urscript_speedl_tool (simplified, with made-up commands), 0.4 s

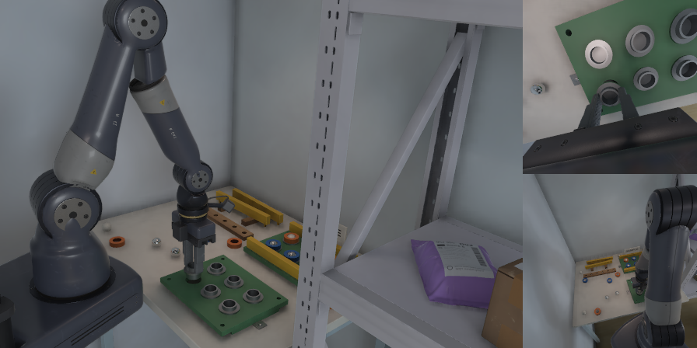R -127 619 1010, 1 100 0, 65 -1 -76, 31. Base. Camera 1481, 2 36 93, 100 -5 0

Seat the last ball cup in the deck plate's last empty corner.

speedl(in_tool([0.000, -0.001, 0.022, 0.00, 0.00, 0.00]), a=5)
rq_move(255)
set_base([0.000, 0.000, 0.000])
